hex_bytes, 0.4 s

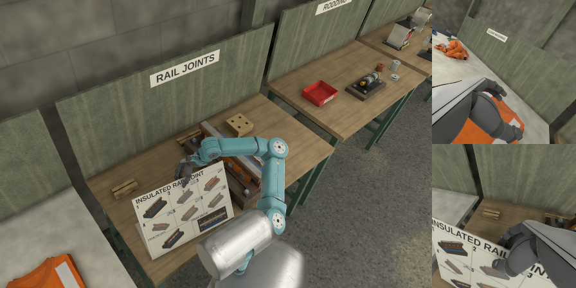R -55 1080 761, -23 80 -55, -48 39 78, 27, tips 15 26 124, 27 68 125, 6 68 125. L -400 1148 287, -17 26 95, 98 0 17, 72, tips 15 -3 125, 24 -90 125, 6 -90 125. Base. Camera 1329, 6 74 67, 100 -8 0

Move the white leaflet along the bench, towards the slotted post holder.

8198067CB800800800B118007F27FD7EC8147FE7FE80E7FD8008008008008008003FE800800800800800800800800800800800800
